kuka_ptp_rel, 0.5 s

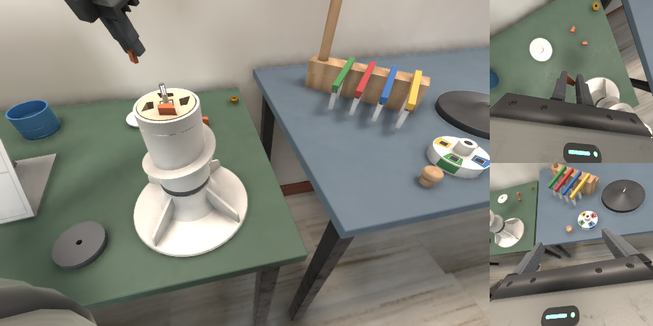R joints 50 63 1 116 -85 96 2, 421 -291 319, 59 49 -65, 64 -77 0, 110. L joints 126 73 -105 94 -84 89 15, 470 417 243, 35 -2 -94, -9 -100 -1, 17. Torso joints 234. Base. Head 23 45. Camera 115 32 410, 65 28 -71, 40 -92 0

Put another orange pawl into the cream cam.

R: PTP_REL {A1 0.12, A2 0.00, A3 -0.09, A4 -0.03, A5 0.00, A6 0.02, A7 0.02}
L: PTP_REL {A1 7.02, A2 -2.19, A3 3.06, A4 17.06, A5 10.78, A6 3.15, A7 4.19}
L: GRIP(13.5)
